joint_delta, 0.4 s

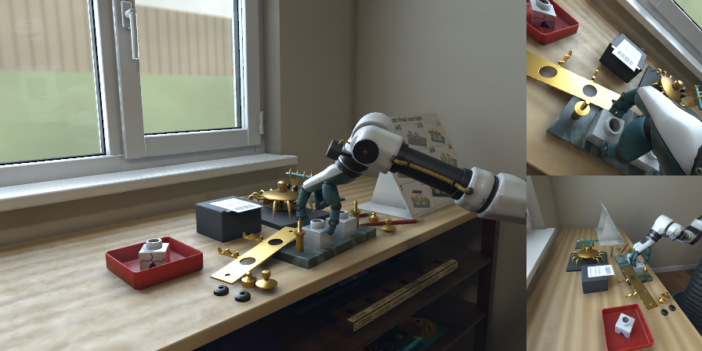R joints 21 12 95 -2 -77 26, 550 -336 59, 4 4 -100, 91 -42 2, 45, tips 15 17 124, 23 76 125, 7 76 125, -10 43 56, -22 41 51. Torso joints 318. Base. Camera 399 493 317, 30 -94 -18, -95 -30 -2

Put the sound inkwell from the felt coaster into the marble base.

R500501498501501500516t500491500i500510500m500510500r500499502l500499501 B500500500
